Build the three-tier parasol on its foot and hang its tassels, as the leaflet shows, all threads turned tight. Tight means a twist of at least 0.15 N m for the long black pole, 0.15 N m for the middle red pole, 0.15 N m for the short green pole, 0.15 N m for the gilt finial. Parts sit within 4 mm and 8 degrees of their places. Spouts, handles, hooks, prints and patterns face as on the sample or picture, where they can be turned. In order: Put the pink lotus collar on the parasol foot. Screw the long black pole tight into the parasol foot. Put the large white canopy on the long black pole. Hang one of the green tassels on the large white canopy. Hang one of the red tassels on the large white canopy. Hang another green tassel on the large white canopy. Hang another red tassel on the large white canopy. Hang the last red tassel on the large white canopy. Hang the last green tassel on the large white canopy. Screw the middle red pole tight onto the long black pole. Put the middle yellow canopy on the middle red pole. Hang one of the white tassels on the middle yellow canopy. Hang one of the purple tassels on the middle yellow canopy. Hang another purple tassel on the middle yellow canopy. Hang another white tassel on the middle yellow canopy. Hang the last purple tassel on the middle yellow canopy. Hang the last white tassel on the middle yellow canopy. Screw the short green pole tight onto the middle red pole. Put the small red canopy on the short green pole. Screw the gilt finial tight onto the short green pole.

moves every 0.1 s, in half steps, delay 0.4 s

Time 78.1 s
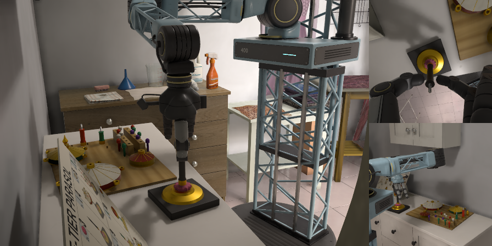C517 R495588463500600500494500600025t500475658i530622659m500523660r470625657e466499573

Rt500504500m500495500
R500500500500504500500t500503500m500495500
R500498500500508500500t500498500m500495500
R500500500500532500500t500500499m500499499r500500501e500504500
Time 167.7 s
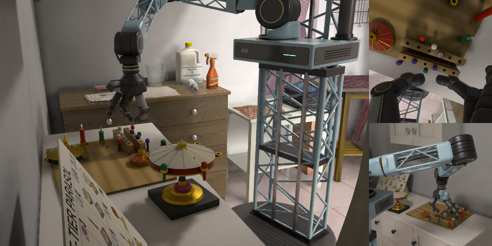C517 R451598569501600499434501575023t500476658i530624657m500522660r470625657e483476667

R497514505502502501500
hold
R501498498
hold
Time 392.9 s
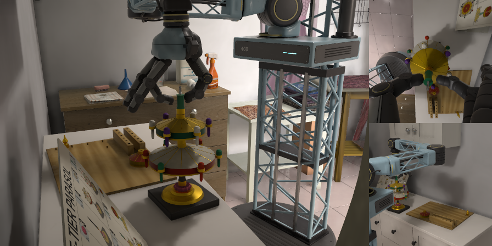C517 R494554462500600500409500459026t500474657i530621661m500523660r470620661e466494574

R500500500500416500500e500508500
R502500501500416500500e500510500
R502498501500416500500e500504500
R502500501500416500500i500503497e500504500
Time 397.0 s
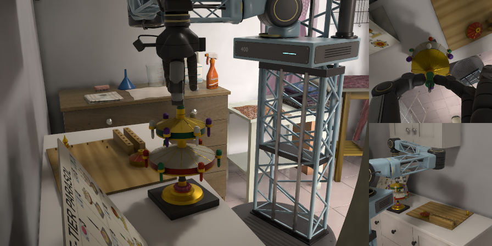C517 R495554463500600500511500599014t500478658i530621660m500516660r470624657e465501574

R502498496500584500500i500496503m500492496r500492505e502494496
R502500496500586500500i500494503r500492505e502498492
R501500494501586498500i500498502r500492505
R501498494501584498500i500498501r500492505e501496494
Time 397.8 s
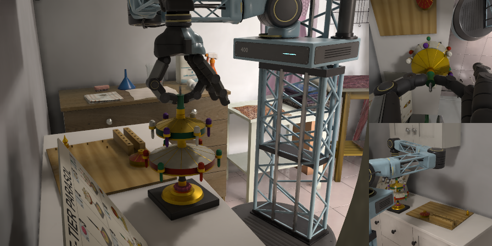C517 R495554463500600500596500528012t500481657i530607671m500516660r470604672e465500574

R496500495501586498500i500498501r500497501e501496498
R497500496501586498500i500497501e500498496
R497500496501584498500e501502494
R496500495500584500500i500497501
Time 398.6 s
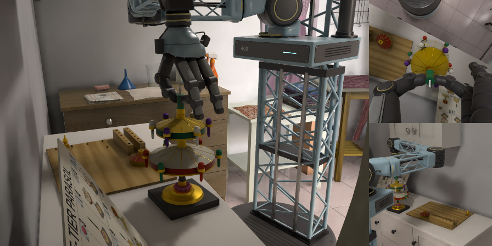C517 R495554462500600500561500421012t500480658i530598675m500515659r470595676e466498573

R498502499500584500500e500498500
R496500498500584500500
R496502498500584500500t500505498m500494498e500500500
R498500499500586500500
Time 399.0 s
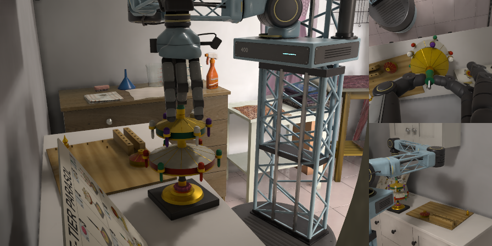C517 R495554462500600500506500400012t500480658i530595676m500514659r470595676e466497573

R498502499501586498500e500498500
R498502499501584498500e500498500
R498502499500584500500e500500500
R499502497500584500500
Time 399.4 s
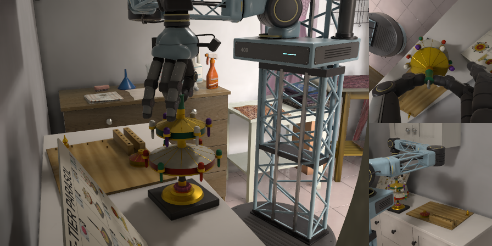C517 R494554462500600500449500414011t500479658i530595676m500513659r470595676e466496574

R499502497500584500500e500494500
R497502496500584500500
R497502496500584500500t500506497m500496499e501494498
R496502498501586498500e501496498
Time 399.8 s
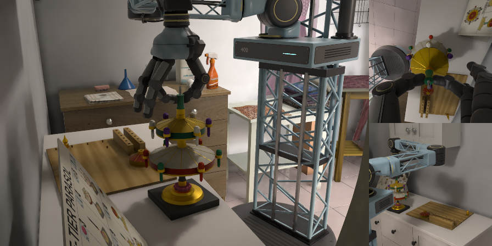C517 R494554463500600500409500458012t500478658i530595676m500513659r470595676e466495574

R496502498501586498500e501496498
R496500498500584500500e501492498
R498500499500584500500
R497502501500580500500e500490504
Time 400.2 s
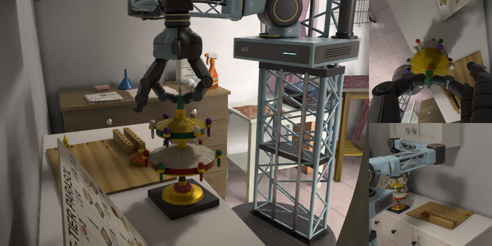C517 R495554463500600500401500516012t500479658i530595676m500514659r470595676e466493575

R496502500500552500500
hold
hold
hold
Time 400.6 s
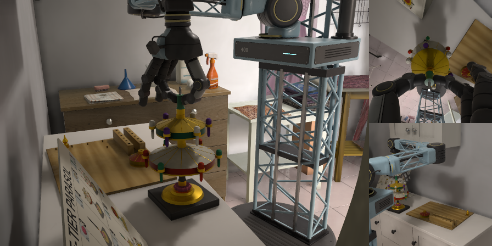C517 R495554463500600500427500568012t500479658i530595676m500514660r470595676e466492575

R500500500500500500500
hold
hold
hold
R500500500500500500500
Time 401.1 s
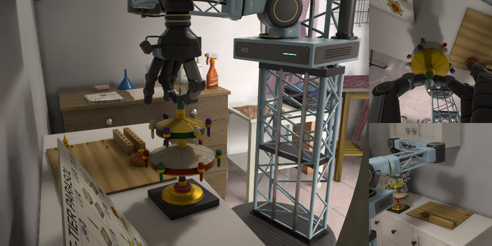C517 R495554463499600499439500579012t500479658i530595676m500514660r470595676e466491575

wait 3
R497500501t500504498m500496498
R496500500501496498500t500501500m500499500
R496500500501468498500t500499500m500501500e499506502
R496502500500434500500e499510502
R496502500500416500500t500499500m500501500e499514497
R498500499500414500500m500501500
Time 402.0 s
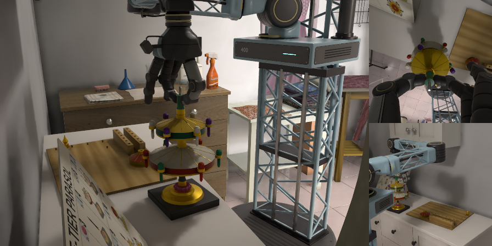C517 R495554463499600499439500579012t500479658i530595676m500515660r470595676e466490575

R500500500500416500500t500497499i500502499m500504500r500502499e499512497
R500500500500416500500t500495499i500512494m500507500r500512494
R500500500500414500500i500520489r500517491e499512502
R501498498500414500500t500498500i500517490r500516490
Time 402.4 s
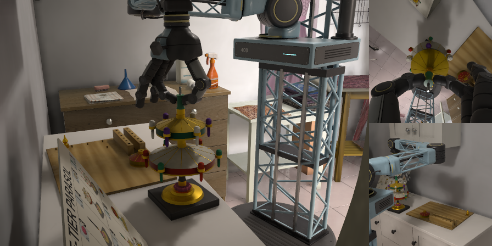C517 R494554463500600500411500545016t500477658i530595676m500516660r470595676e466492575

R503500499500416500500i500514491r500515489e500512496
R501498498500416500500t500502500i500511492r500512491
R501502498498416499500i500508493r500510493e499510502
R501502498498416499500i500505496r500505497e499514502
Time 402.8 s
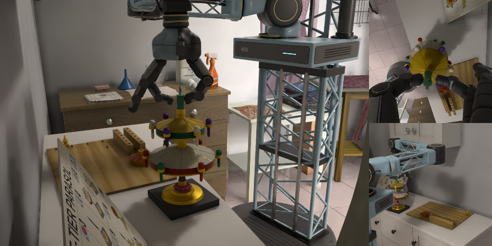C517 R494554463500600500401500487026t500472657i530610668m500522660r470608669e466493574

R501500498500416500500r500502498e500516496
R501498498499416502500r500501499
R503500499499416502500e500504500
R502500501500416500500e500506500
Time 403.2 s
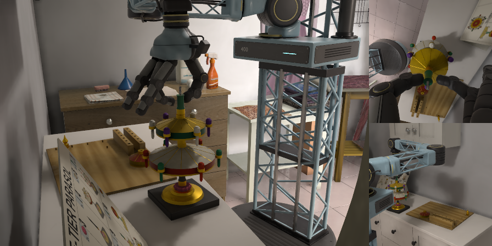C517 R494554462501600500425500433026t500474657i530622659m500523660r470623658e466494574

R502500501500416500500e501510494
R500498500500416500500
R502500501499416502500e500502500
R502500501499416502500e500506500
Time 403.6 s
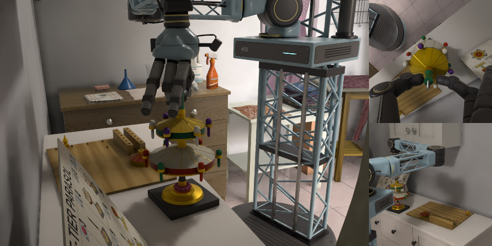C517 R495554462500600500476500403026t500474657i530625657m500523660r470625657e466496574

R502500501500416500500e500508500
R502498501500416500500e500502500
R502500501500416500500e500504500
R502500501499416502500e500504500
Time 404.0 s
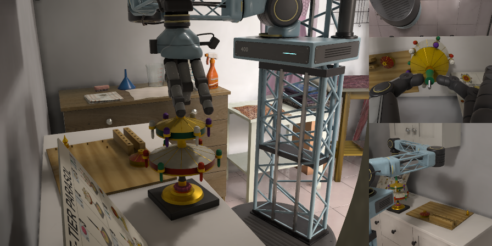C517 R495554462500600500535500406026t500474657i530625657m500523660r470625657e466497573

R500500500501416503500e500504500
R499500502502416501500e499504497
R499500502500416500500e499508502
R501500503500416500500
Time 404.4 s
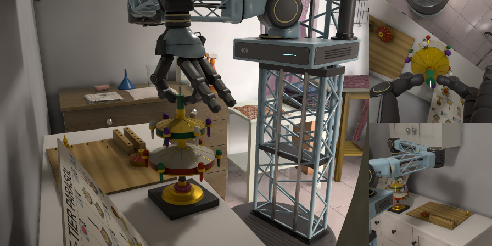C517 R495554462500600500581500442026t500474657i530625657m500523660r470625657e466498573

R501502503500416500500e500508500
R500496500499416502500
R500502500500416500500e500506500
R499498502500416500500e500502500
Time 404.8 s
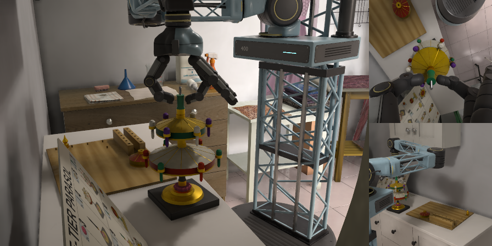C517 R495554463500600500600500498026t500474657i530625657m500523660r470625657e466499573

R499500502500418500500e500506500
R499498502499418502500e500502500
R499500502499416502500e500502500
R500500500500416500500e500502500
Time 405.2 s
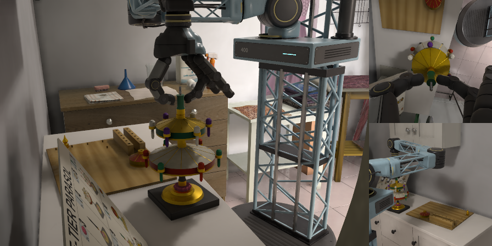C517 R495554463500600500584500555026t500474657i530625657m500523660r470625657e466500574

R498500499500416500500e500502500
R499500502500422500500e500502500
R499500502500448500500
hold
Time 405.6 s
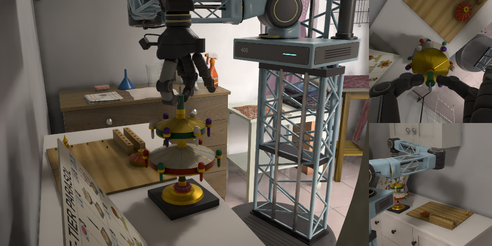C517 R495554463500600500539500592026t500474657i530625657m500523660r470625657e465501574

hold
hold
Rt500503500m500496500
R500498500500502500500t500505500m500495500
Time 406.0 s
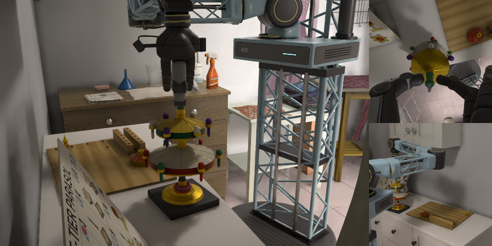C517 R495554463500600500495500600026t500474657i530625657m500523660r470625657e465501574

R500500500500504500500m500495500
Rt500504501m500495500
R500500500500504500500t500503500m500495500
R500498500500508500500t500498500m500495500
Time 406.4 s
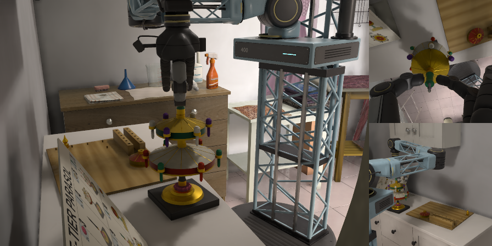C517 R495554463500600500495500600022t500475657i530625657m500521660r470625657e465501574

R502500501500532500500t500500499m500498499e500504500
R502500501500558500500t500502498i500498502m500496497r500496503e500506500
R503500499500576500500t500504498i500494505m500493496r500493506
R501498498500582500500t500504498i500492507r500493506
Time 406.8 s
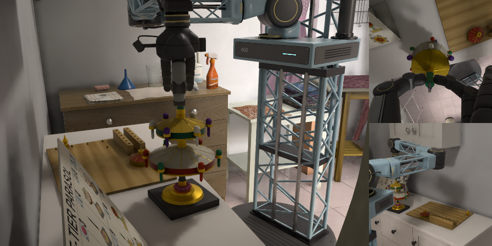C517 R495554463500600500498500600014t500479658i530625657m500516661r470625657e465501574

R503498499500584500500t500505499i500492506m500492496r500492506
R502500496500584500500t500504499i500492506r500492506
R502500496500584500500i500492506r500492506e500518496
R502498496500584500500i500492505r500492505e499530493
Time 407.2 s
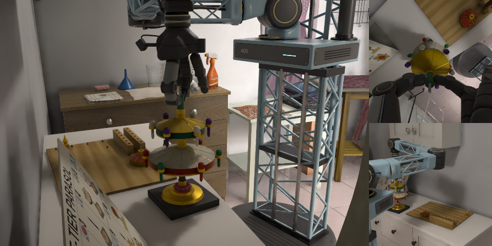C517 R495554463500600500545500589012t500480657i530620662m500515660r470619662e465499574

R500500496501584498500i500492505m500491495r500492505
R500500496500584500500m500491496r500492505e502496492
R499500493500584500500i500494503r500492504
R499500493500584500500e502500492
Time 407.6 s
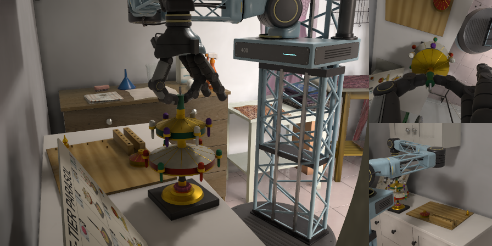C517 R495554463500600500584500555012t500481657i530611668m500516660r470611668e465498574

R498500495500586500500i500495502r500496502
R498502495501586498500i500495502r500495502e501498498
R496500495501584498500i500495502e500496496
R496500495501584498500e501502494
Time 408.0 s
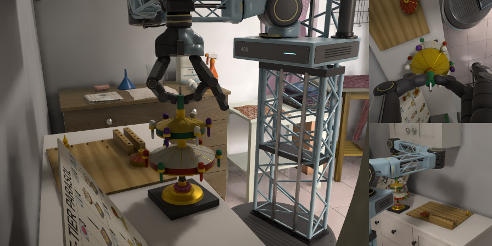C517 R495554463499600500600501491012t500481657i530602673m500516661r470599674e466499574

R496500495500584500500
R496504498500584500500e501496498
R496502498500584500500e501496498
R496502498501586498500e500504500
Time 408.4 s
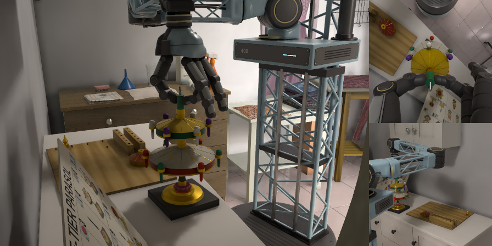C517 R495554463500600500582500443012t500480658i530597675m500516661r470595676e466499573

R496502498501586498500
R496502500501584498500e500498500
R498502499500584500500e500500500
R498502499500584500500
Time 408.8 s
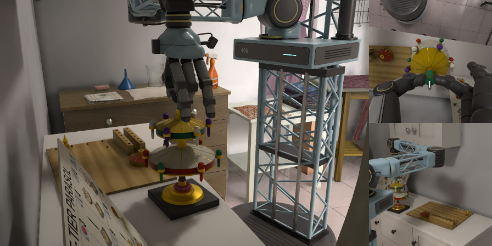C517 R495554462500600500536500407012t500480658i530596676m500515660r470594676e466498573

R498502499500584500500e500496500
R498502499500584500500
R498502499500584500500e500500500
R498502499500584500500
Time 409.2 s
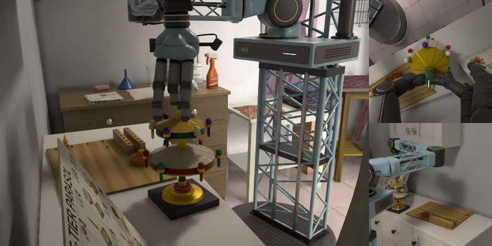C517 R495554462500600500476500403011t500479658i530596676m500514660r470594676e466497573

R498502499501584498500e500500500
R498502499501584498500
R499502497500586500500t500506497i500499501m500495497e501494498
R499502497500586500500
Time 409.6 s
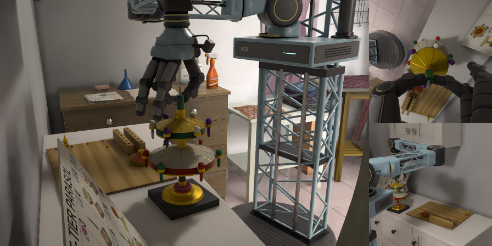C517 R494554463500600500426500433011t500479658i530596676m500513660r470594676e466496574

R497502496500584500500e501496498
R497502496500584500500
R497502496500584500500e501494498
R496500498500586500500e501492498
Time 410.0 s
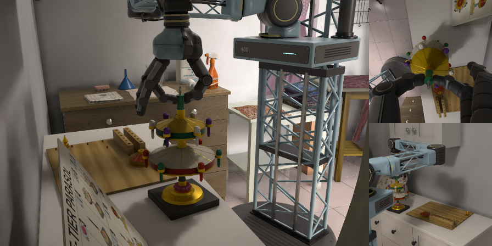C517 R494554463500600500401500486011t500479658i530595676m500513660r470594676e466494575

R496502498501586498500e500498500
R496502498501580498500
R495502497500550500500e501496498
R495502497500520500500
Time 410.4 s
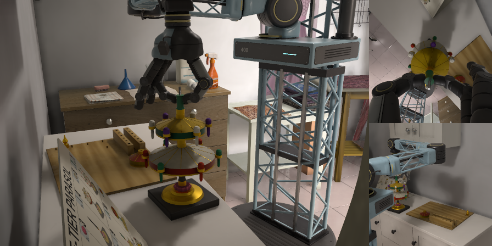C517 R495554463500600500410500544012t500479657i530595677m500514659r470594676e466492575

hold
hold
R500500500500500500500
hold
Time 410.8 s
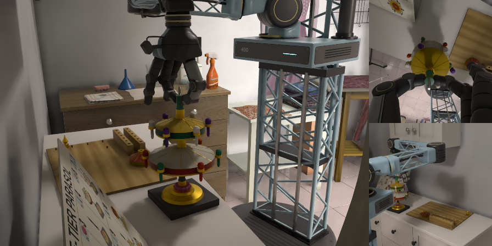C517 R495554463500600499439500579012t500479657i530595677m500514659r470594676e466491575

hold
hold
R492500498t500504498m500495498
R490502497501496498500t500502499m500498499
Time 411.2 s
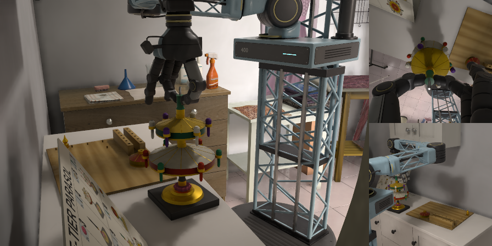C517 R495554463499600499439500579012t500479657i530595677m500514660r470594676e466491575

R490502497501468498500t500499500m500500501e500504500
R492502498500434500500m500501500e499510502
R496500500500416500500t500499500e499516497
R499500502500412500500m500501500
R500502500500412500500t500499500m500503500e499508502
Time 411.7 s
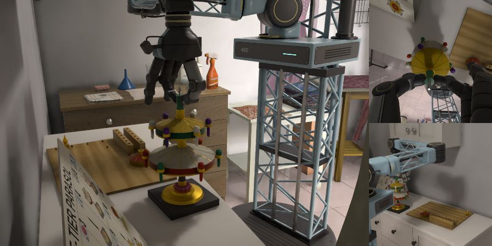C517 R495554463500600500437500578013t500479657i530595677m500515660r470594676e466491575

R499500502499414502500t500495500i500507497m500507500r500507497e499508502
R498500499500414500500i500517491r500518490e500512496
R498498499500414500500t500496500i500521487m500505500r500520488e500510496
R501500498500414500500t500499500i500518487r500518488
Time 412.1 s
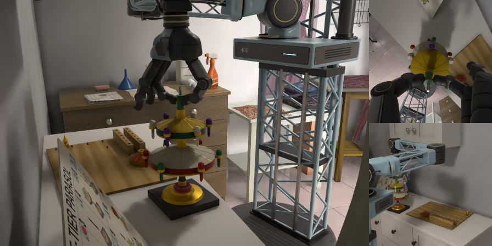C517 R494554463500600500405500532016t500477658i530595677m500516660r470594676e466493575

R501500498500416500500t500502500i500511491r500512491e500504500
R500500500500416500500i500508493r500509493e500512496
R501502498500416500500i500506495
R503500499499416502500r500503497e500504500
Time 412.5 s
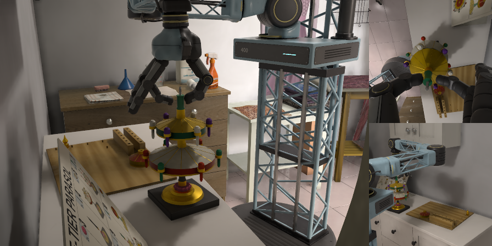C517 R494554462500600500406500465027t500472658i530615665m500523660r470615665e466495574

R502500501499416502500r500502499e500506500
R502500501500416500500e500508500
R500498500500416500500e500504500
R503500499500416500500e499508497
